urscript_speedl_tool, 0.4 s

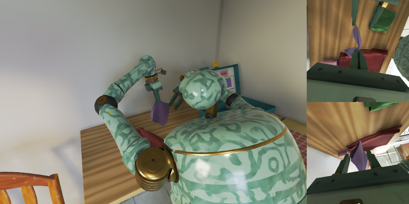R 87 388 811, -61 75 -28, 42 1 -91, 50. L 1 326 770, 19 98 9, 42 0 -91, 3. Base. Camera 544, -3 40 92, 100 8 0

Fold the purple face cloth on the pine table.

speedl(in_tool([0.003, 0.009, -0.005, 0.00, -0.08, 0.00]), a=5) # right
rq_move(138) # right
speedl(in_tool([-0.001, 0.010, -0.016, 0.04, 0.02, 0.01]), a=5) # left
rq_move(255) # left
set_base([0.000, 0.000, 0.000])
